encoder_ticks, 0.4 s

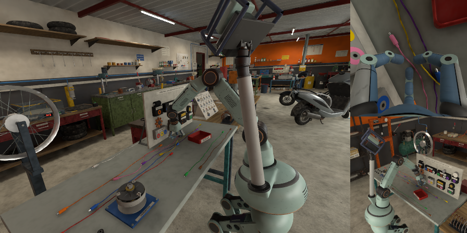R joints -12 22 102 -40 45 -90, 512 1 835, 19 -39 -90, -60 68 -42, 23, tips 0 -19 133, 16 9 132, -17 12 133. Torso joints 142. Base. Camera -240 876 1333, 63 -72 -28, -76 -65 -5
1916,2299,3203,1596,2561,1026,23,0,-19,133,16,9,132,-17,12,133,142,0,0,2048

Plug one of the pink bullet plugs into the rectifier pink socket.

1913,2297,3205,1576,2567,1061,22,0,-19,132,16,9,132,-17,10,133,142,0,0,2048
